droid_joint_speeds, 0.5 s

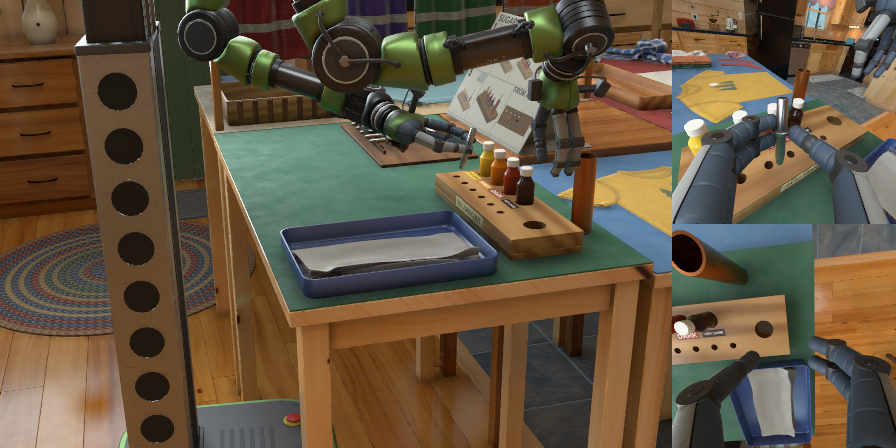R joints 13 21 82 41 -112 84, 570 -265 967, 0 0 -100, 11 -99 0, 53, tips 0 -35 145, 12 34 147, -12 34 146. L joints -21 -15 89 91 -45 -2, 487 -31 929, 87 -43 -26, -44 -90 2, 11, tips 0 13 144, 12 -15 146, -12 -14 147. Torso joints 748. Base. Camera 74 -1561 1389, 10 93 -36, 99 -12 -3

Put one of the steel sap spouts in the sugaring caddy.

[0.00, 0.00, 0.01, 0.00, 0.00, 0.00, 0.58, 0.000, 0.000, 0.000, 0.000, 0.000, 0.000, 0.000, 0.000, 0.000, -0.29, 0.52, -0.93, 0.78, -0.13, -1.12, 1.00, 0.000, 0.001, 0.002, 0.000, 0.002, -0.002, 0.000, 0.001, -0.003, 0.000, 0.000, 0.000, 0.000]
